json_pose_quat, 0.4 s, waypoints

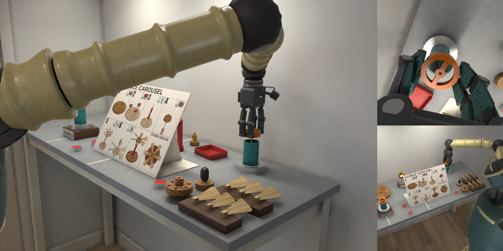R 854 -413 998, 1 -1 -100, -100 9 -1, 58. Camera -296 -882 1317, 82 52 -24, 53 -85 0
{"arm": {"position": [0.854, -0.413, 0.998], "rotation": [0.000, -0.673, 0.740, -0.005], "gripper": 0.058}}

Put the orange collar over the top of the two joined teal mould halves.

{"arm": {"position": [0.855, -0.413, 0.990], "rotation": [-0.004, -0.673, 0.740, -0.006], "gripper": 0.049}}
